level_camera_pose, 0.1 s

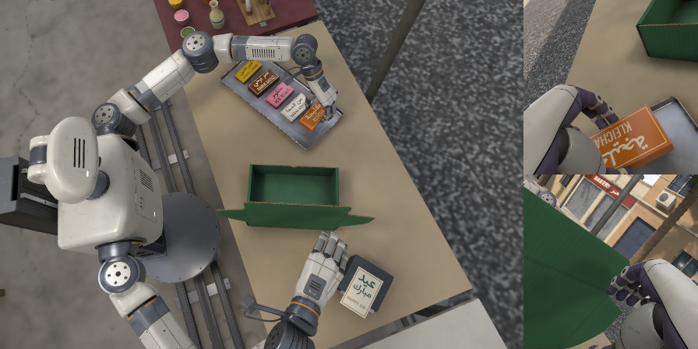R 99 745 67, 26 83 49, 38 -56 74, 64, tips 15 7 124, 21 86 126, 4 87 125, -12 87 122, -27 89 109. L 144 951 540, -9 99 -10, -76 0 65, 51, tips 15 -12 124, 23 -77 125, 6 -77 125, -10 -42 57, -22 -41 51. Base. Camera 1029, -4 95 32, 100 4 0
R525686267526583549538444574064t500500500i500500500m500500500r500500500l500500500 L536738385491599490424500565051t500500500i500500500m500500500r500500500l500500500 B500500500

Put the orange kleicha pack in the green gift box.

R525686267526583549538444574065r500501500l499500500 L535734383491599490424500565036t501486499i500507499m500507498r500498499l500500499
